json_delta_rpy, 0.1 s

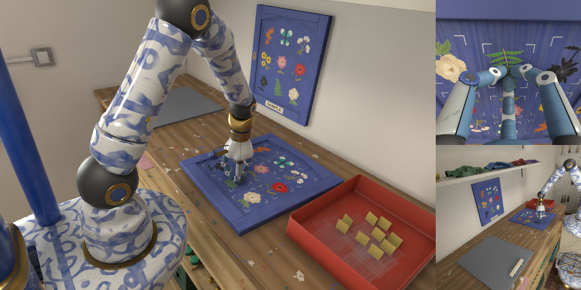R 449 66 30, 1 1 -100, 55 84 1, 8, tips 0 -12 147, 11 6 147, -10 6 147. Base. Camera -29 -462 593, 51 68 -53, 81 -59 3

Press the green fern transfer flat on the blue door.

{}
